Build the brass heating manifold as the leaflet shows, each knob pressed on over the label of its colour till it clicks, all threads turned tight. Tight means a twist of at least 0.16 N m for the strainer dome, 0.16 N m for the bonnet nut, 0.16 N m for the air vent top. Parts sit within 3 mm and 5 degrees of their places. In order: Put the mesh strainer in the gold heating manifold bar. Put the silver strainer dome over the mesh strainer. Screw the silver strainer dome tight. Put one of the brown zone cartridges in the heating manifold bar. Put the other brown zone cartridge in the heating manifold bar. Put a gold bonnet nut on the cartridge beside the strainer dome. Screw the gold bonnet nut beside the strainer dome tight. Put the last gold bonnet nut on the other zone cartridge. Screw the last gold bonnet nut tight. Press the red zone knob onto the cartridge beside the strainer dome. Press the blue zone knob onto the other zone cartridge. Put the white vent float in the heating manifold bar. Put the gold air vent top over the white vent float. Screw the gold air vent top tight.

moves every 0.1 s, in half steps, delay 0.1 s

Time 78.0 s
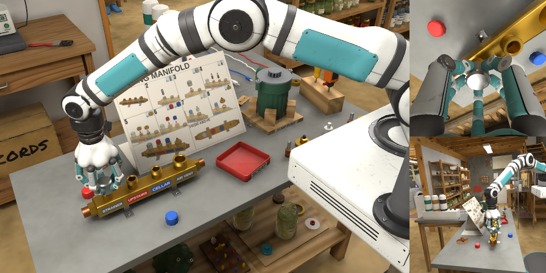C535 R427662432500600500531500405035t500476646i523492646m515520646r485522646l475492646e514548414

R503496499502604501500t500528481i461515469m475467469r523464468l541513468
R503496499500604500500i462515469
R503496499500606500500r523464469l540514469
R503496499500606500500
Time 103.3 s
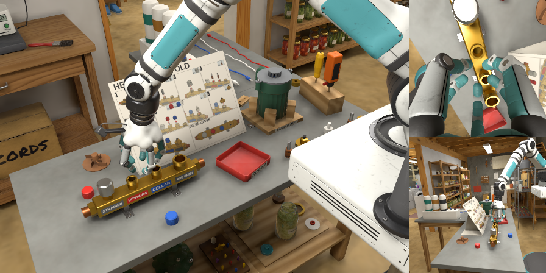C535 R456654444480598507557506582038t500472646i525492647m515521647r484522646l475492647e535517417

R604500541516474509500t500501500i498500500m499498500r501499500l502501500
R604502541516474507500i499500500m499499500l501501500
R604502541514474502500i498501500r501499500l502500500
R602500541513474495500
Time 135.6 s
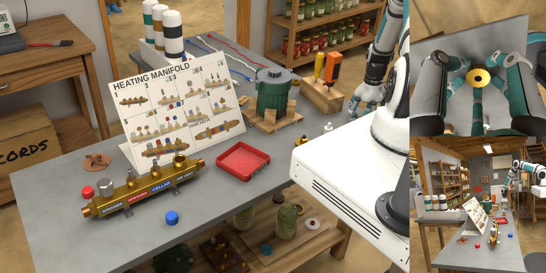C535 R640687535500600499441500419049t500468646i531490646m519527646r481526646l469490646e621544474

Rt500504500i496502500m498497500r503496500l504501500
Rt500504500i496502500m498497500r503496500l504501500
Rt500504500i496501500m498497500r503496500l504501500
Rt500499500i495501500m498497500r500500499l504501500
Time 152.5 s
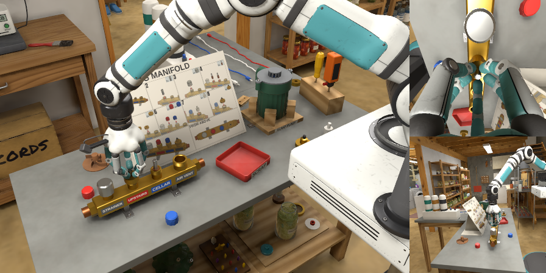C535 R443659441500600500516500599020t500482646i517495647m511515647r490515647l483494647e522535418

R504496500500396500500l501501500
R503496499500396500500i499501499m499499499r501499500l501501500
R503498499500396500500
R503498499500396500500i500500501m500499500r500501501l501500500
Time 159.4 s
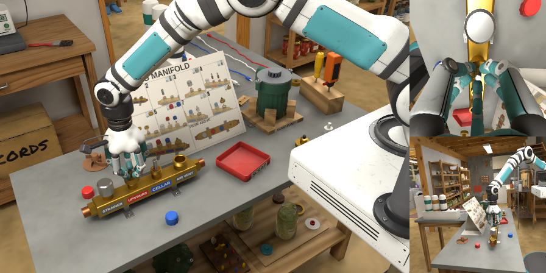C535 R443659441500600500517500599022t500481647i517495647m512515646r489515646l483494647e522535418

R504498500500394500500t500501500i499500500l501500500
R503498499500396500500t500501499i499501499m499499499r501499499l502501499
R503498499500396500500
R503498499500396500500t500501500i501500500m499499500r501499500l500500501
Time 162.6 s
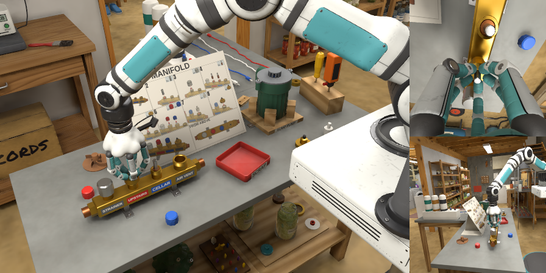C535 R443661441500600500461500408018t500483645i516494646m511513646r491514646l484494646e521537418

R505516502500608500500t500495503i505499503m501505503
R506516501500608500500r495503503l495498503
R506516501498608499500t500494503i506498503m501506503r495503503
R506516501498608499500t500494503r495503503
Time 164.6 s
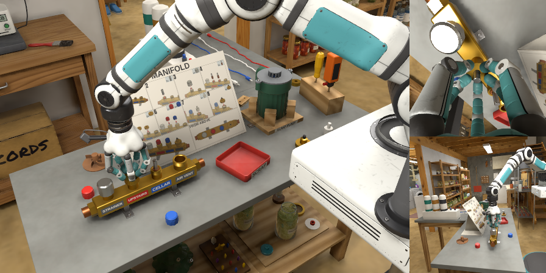C535 R443661441500600500592500539026t500478648i519494647m511517647r488517647l481495647e521536418

R505520498500600500500
R504520500498564499500i504500501r497500501
Ri503500501m502499501r497500501l498498501
R504518500500506500500
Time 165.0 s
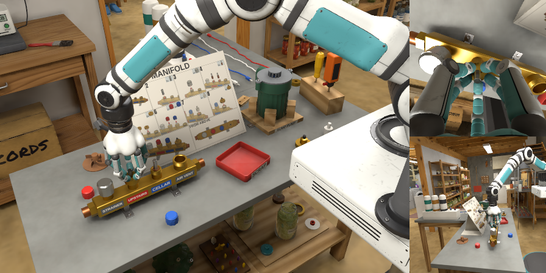C535 R443661441500600500600500493024t500481647i519495647m512516647r489517647l481495647e521537419

Ri502499501r497499501l498497501
hold
R504516500t500498500i503498501m503502501r497500501l497497501
R504504500m503503501
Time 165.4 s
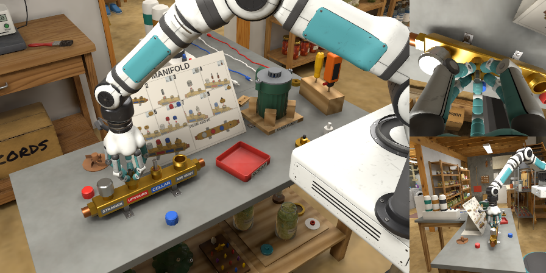C535 R443661441500600500600500493023t500481647i519495647m512514647r488516647l481494647e521537418

R504490500500494500500r497501501
R503488499500458500500m502504501l497498501
R503490499499418502500i500499500m500501500r500501500l499500500
R505496498499400502500i498500499m498500499r502500499l501501499
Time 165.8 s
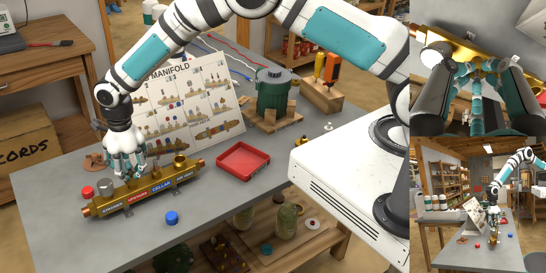C535 R443660441500600500597500524028t500479647i522493648m514518648r486517648l479492648e521535418

R504496500500396500500t500502500i496501499m497497499r504498499l504502499
R502498501500396500500t500501499i497502498m497497498r503498498
R503498499500396500500m498498499r502498499l502501499
R503498499500396500500t500503500i497501500m498498500r501498500l502501500
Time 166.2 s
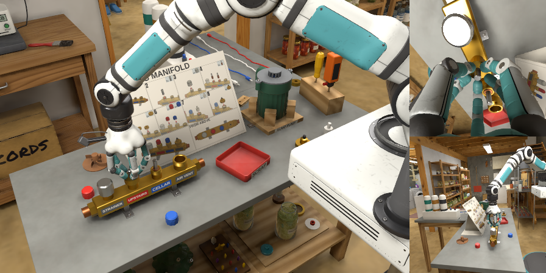C535 R443660441500600500553500585022t500481646i518494646m511515646r489515646l482494647e521535418

R503498499500394500500t500501500i499500500m499499500r500499500l501501499
R503498499500394500500
R503498499499396502500t500501500i499500500r501499500l501500500
R503498499499396502500t500501500m499499500l501500500
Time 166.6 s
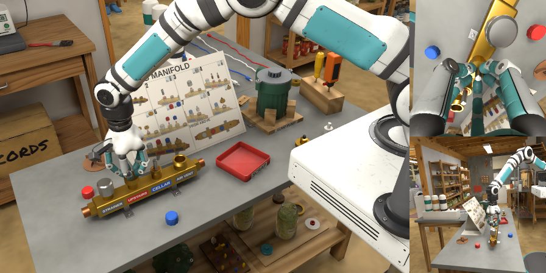C535 R443659441500600500477500597020t500482646i517494646m510514646r489514646l483495646e522535418

R504498502500396500500
R502498501500396500500
R503498499500396500500
R503498499500394500500i499500500r501499500
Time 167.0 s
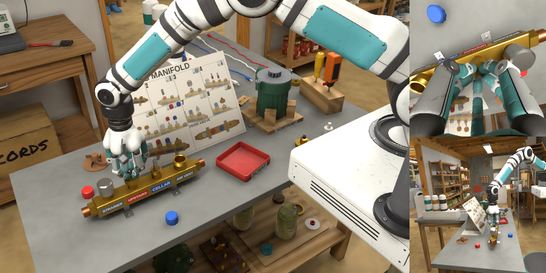C535 R443660441500600500416500554018t500483646i517494646m510514646r490513646l484495646e522535418

R503498499500394500500r500501500
R503498499500396500500
R503498499500396500500r499501500
R503498499500396500500
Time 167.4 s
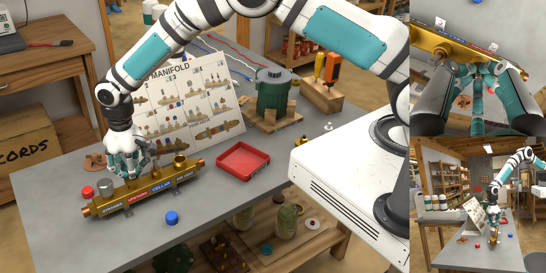C535 R443660441500600500402500478018t500483646i516494646m510513646r490514646l484495646e521535418

R503498499500396500500
R504498500500394500500
R504498500500394500500
R503496499500396500500
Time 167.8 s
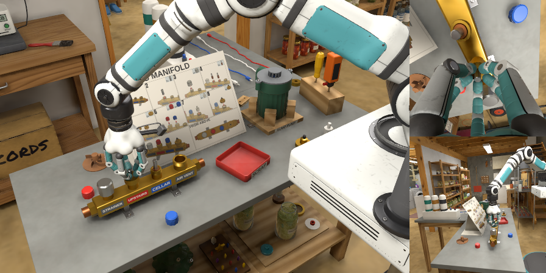C535 R443660441500600500446500416018t500483646i516494646m510513646r490514646l484495646e521535418

R503496499500396500500
R503498499499396502500
R503498499499396502500
R502498501500396500500
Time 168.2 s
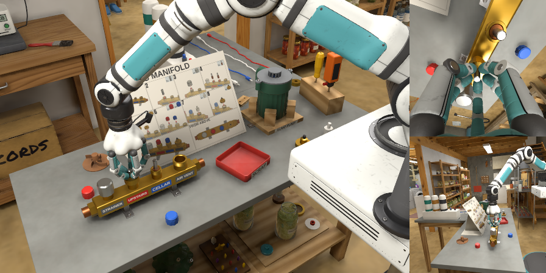C535 R443660441500600500521500402018t500483646i516494646m510513646r490514646l484495646e522535418

R503498499500394500500
R503498499500394500500
R504500500500402500500
R504512500500440500500
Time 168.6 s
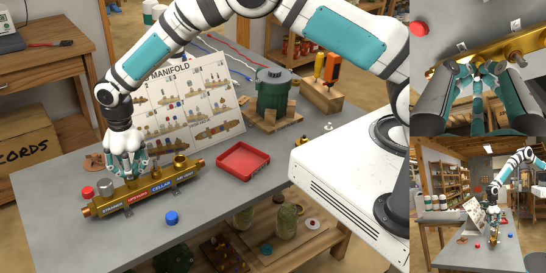C535 R443660441501600500583499444018t500483646i516494646m510513646r490514646l484495646e521535418

R503524499499486502500
R503518499499540502500
R503516499500582500500r500499500
R503516499501602498500r499500501
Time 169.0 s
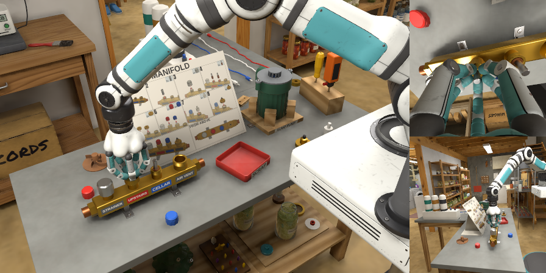C535 R443661441500600500570500428016t500484645i515495646m509513646r491514646l484495646e521537419

R503516499500608500500t500498501i502500501m501502501r499501501l498499501
R504516500500608500500t500497501i503499501m502503501r498502501
R504516500500608500500r497502501
R504516500500608500500t500496502i504499502m502504502r496502502l497498502
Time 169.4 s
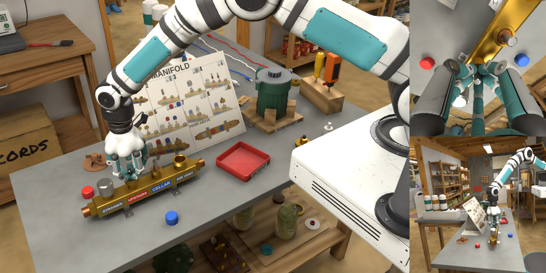C535 R443661441500600500499500400016t500484645i515495645m510512645r492514645l485496645e521537418

R504514500498608499500i504499502m502504502l496498502
R504514500498606499500t500495503i505499503m502505503r495502503
R504514500500606500500t500494503m503505503r494503503l495497503
R504516500500608500500i506499503m503505503
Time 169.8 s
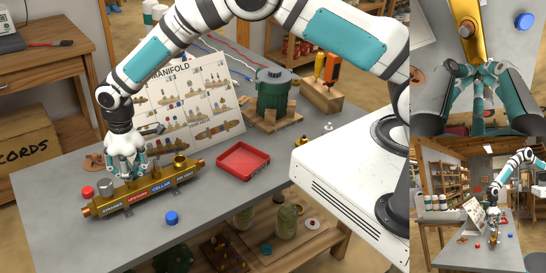C535 R443661441500600500429500429017t500484645i515494645m510513645r492514645l484495645e521537418

R504516500498608499500t500494503m503506503r493503503l495497503
R506516501498608499500t500493503i507499503
R506516501501608498500m503506503r493503503l494498503
R506516501501608498500t500493503m503506503r493504503
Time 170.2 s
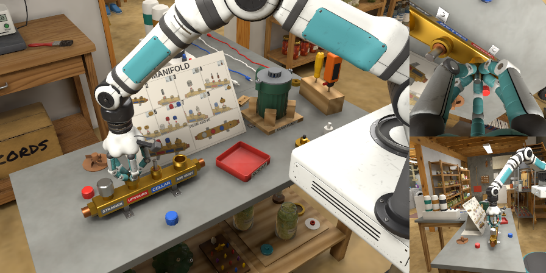C535 R442661441500600500400500500019t500483646i516494646m510514646r490514646l484494646e520537418

R506516501498606499500t500493503i507499503
R508516501498606499500m503506503l494499503
R507518499500608500500l493499503
R507518499500608500500t500494503m503506503r495504503
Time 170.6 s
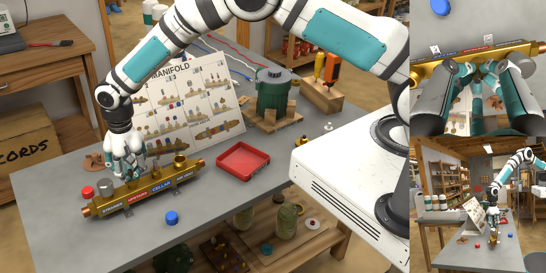C535 R442661441500600500429500571022t500481646i518494646m511515646r488514646l483494646e521537419

R507518499500608500500r495505503
R507518499499608497500
R507518499499606497500m504505502r496505502
R507518499500606500500m504504502
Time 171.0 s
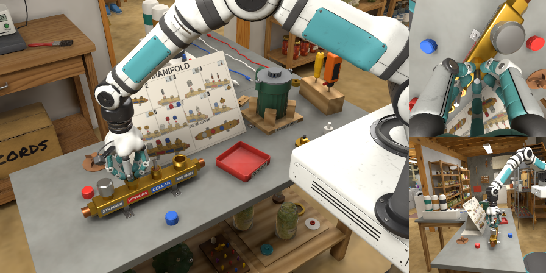C535 R442661441500600500499500600023t500481647i519494647m511516647r487515647l482494647e521537419

R507518499500608500500r497505502
R507518499498608499500t500495502r498504502
R505518498499608497500i504500502m503503502
R505518498501608498500i503500502
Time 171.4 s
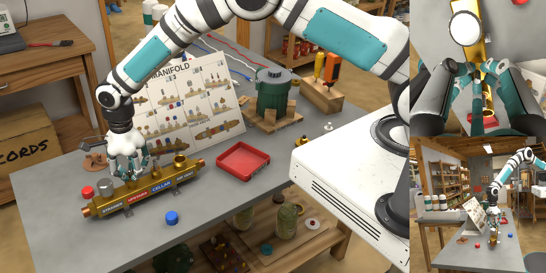C535 R443661441500600500570500571027t500477648i519494647m511517647r487516647l481495647e521537419

R505518498500608500500t500503499m503502502r499503502
R507518499500606500500t500505498r499502502
R507518499498600499500l496497502
R505518498498564499500m502501502
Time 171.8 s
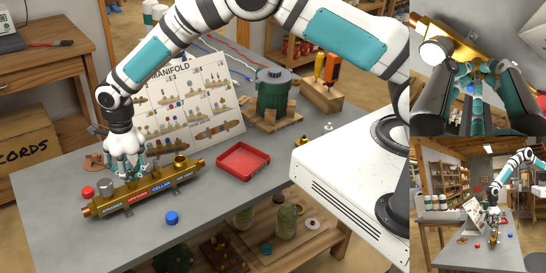C535 R443661441500600500600500503025t500480647i519494647m512517647r488517647l481495647e521537418

R504518500500526500500i503500501m502501501r499501501
R505520498500506500500l497497501
Ri502500501m501501501l498497501
R504516500t500499500i504500501m502502501r498502501l496496501
R504504500
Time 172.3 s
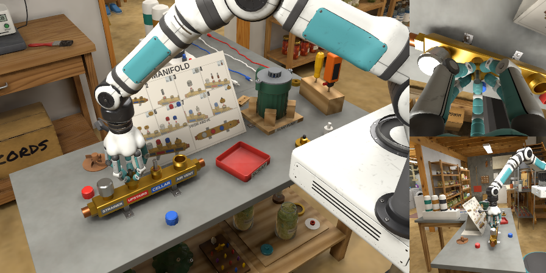C535 R443661441500600500600500493024t500481647i519494647m512516647r488516647l481494647e521537418

R504490500500494500500
R504488500500458500500
R504490500499418502500i500499500m500500499r500500499l501501500
R504496500499398502500i498500499m499499499r501499499l503502499
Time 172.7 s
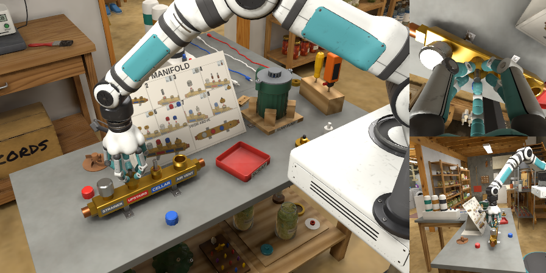C535 R443660441500600500597500524028t500480647i522494648m514518648r487518648l477491648e521535418

R503496499500394500500t500502500i495501499m497497499r503496499l504503499
R503498499500392500500t500501500i496501499r502498500
R503498499500392500500t500502499i497501499m498498499r501498499l502502499
R503498499500394500500t500502500i498500500m499499500r501498500l502501500
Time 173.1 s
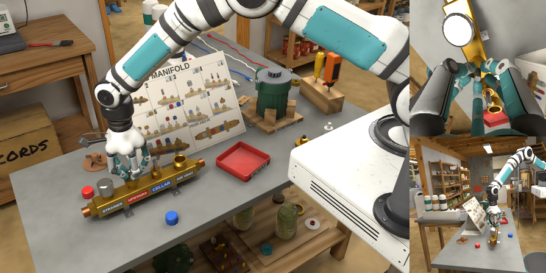C535 R443660441500600500551500586022t500481647i518494647m511515647r489515647l481494647e521535418

R503498499500394500500t500501499i498500499m499498499r501498499l502501499
R503498499500394500500
R503498499498394499500t500501500i499500500m499499500r501499500l501500500
R503498499498392499500i499501500m499499500r501499500l501500500
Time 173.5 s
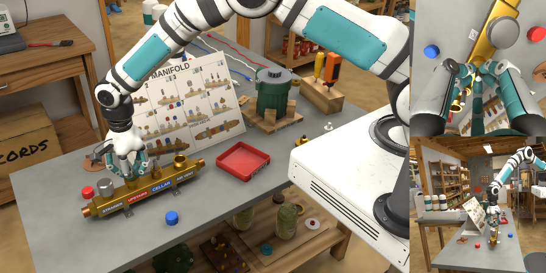C535 R443660441500600500474500597019t500483646i517494646m510514646r490514646l483495646e521535418

R502498501499392502500
R503498499499394502500r500501500l501500500
R504502500500402500500r500501500
R504518500500438500500
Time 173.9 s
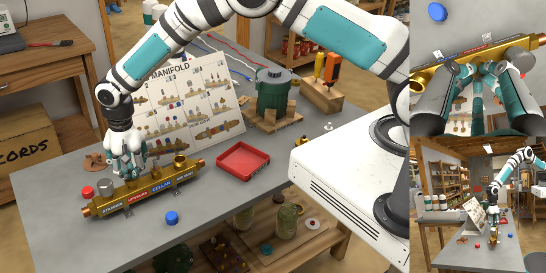C535 R443660441500600500414500551018t500483646i516495646m510513646r490514646l483495646e521535418

R503532499500484500500
R503526499500540500500
R503526499500584500500t500497501i503499501m502503501r498502501l498500501
R503524499500604500500t500496501l497499501
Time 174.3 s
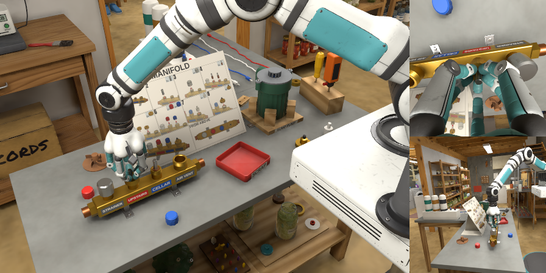C535 R443662441500600500426500567016t500484646i515495646m510512646r491513646l484495646e520537419

R503524499500610500500t500495501i504499501m502504501r497503501
R503524499500610500500t500495502m502505502r497503502l496499502
R504524500500610500500i505499502m503505502r497504502
R504524500500610500500i504499502m502504502r498503502l497500502
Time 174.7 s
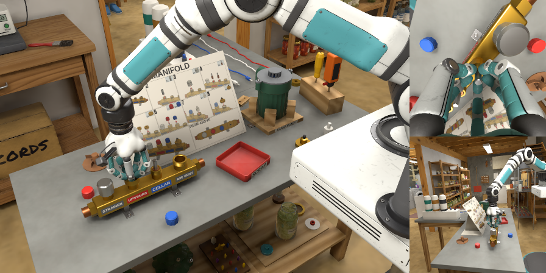C535 R443662441500600500496500600017t500484645i515495645m510513645r490513645l484494645e520537419

R504524500500610500500t500497501i502500501m501502501r499502501l498500501
R504524502500610500500
R504524500500610500500
R504522500500610500500r499501501
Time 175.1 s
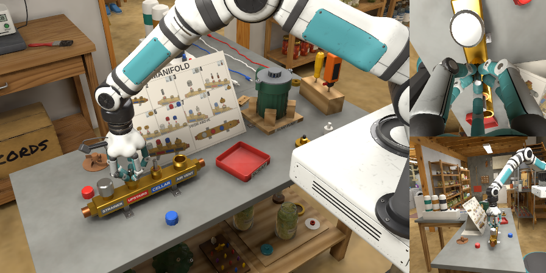C535 R442662441500600500569500572017t500484644i514494644m510512644r492514644l484497644e520537419

R507522499500610500500
R507522499500610500500
R507522499499602497500
R507522499499566497500
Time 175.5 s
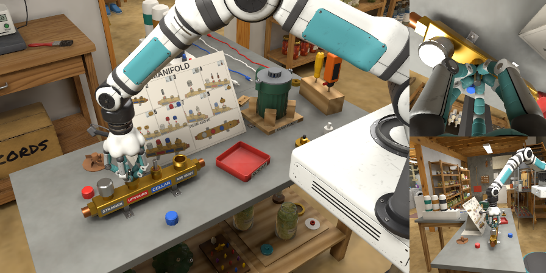C535 R442662441500600500600500504017t500483644i514493644m512510644r493514644l483500644e520537419

hold
hold
hold
R507502499t500496502i504502502m500504502r496501502l497497502
R507484499498496499500t500492502i509500502m503508502r493505502l493495502
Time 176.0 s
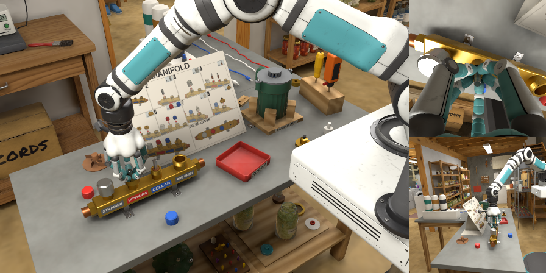C535 R442662441500600500600500494017t500483644i514492644m511512644r493514644l484497644e520537419

R505482498500462500500t500487502i514497502m507512502r491510502l488495502
R504486500500424500500t500488501i513496501m508511501r492510501l488496501
R505494498500406500500
R503496499500402500500
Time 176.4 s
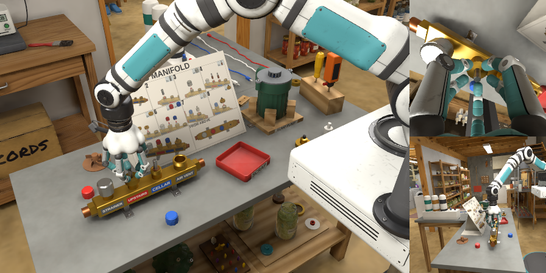C535 R443660441500600500595500531042t500470647i527491647m517523647r484523646l473491647e521535418

R503498499500400500500r498502500
R503498499500400500500
R504498500499402502500
R503500499499408502500
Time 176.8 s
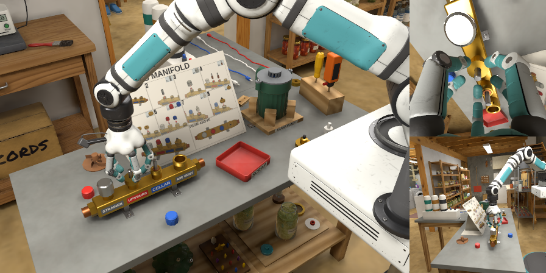C535 R443660441500600500549500587048t500468647i530490647m519526647r481526647l470490647e521535418

R502508501500442500500
R502518501
R503524499
R503522499500500500500
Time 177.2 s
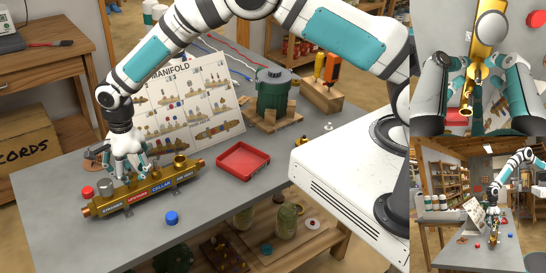C535 R443663441500600500517500599048t500468647i530490647m519526647r481526647l470490647e520537419

R503512499
hold
R503498499
Rt500502500i498501500m499498500r501499500l502501500
Rt500505500i495502500m497496500r503496500l505502500
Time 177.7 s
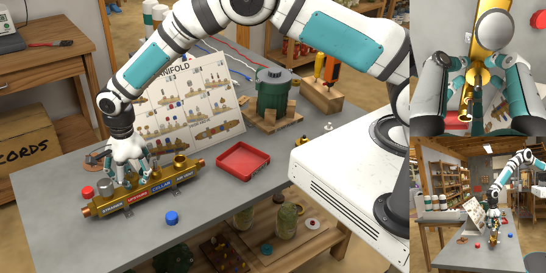C535 R443665441501600500517500599048t500468647i530490647m519525647r481526647l470490647e520539419

Rt500505500
Rt500505500i495502500m497496500r503496500l505501500
Rt500501500i499500500m497496500r503496500l505501500
Rm499499500r503496500l501500500
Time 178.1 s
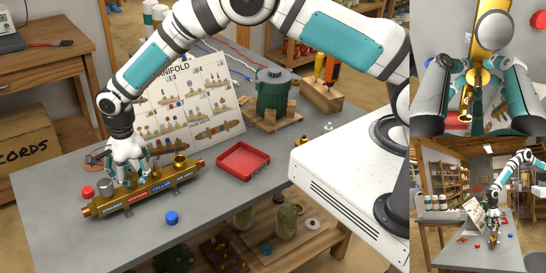C535 R443665441500600500517500599039t500472647i527491648m516522648r484522647l474492648e520539419

Rt500507497i490503496m494492496r505493496l509503496
Rt500519491i474508486m485480486r514481487l524508486
Rt500523488i469510481m482475481r517477482l529510481
Rm482476482l528509482
Ri471509482
Rm483477483l527509483
